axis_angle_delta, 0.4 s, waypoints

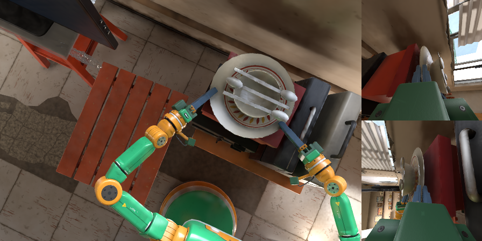R 524 -8 857, 47 83 -31, -10 -30 -95, 4. L 528 233 858, 88 -41 -23, 10 -32 94, 4. Camera 343 249 1879, 6 3 -100, 43 -91 -1

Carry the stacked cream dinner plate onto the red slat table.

right position: -7.6 10.4 1.8; rotation: -0.02 -0.05 1.00 9.9; gripper: 0.0
left position: -11.8 10.0 1.7; rotation: -0.03 -0.09 1.00 9.9; gripper: 0.0
